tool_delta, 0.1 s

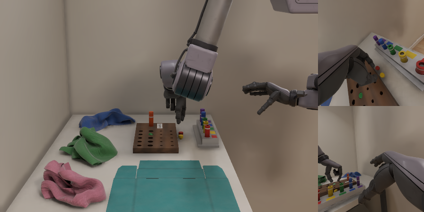R 360 401 1618, -89 44 -6, -36 -62 70, 96, tips 15 -12 123, 26 105 124, 5 106 125, -16 106 122, -40 102 103. L 77 454 1540, 0 100 0, -21 0 -98, 11, tips 15 -27 124, 22 -64 125, 5 -44 74, -11 -40 65, -27 -38 60. Base. Camera 533, 0 25 97, 100 0 0

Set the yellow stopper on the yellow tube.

R500500500t500500500i500500500r500500500 L498502508500500499501t500500500i500497501m500501501r500500501l500501500
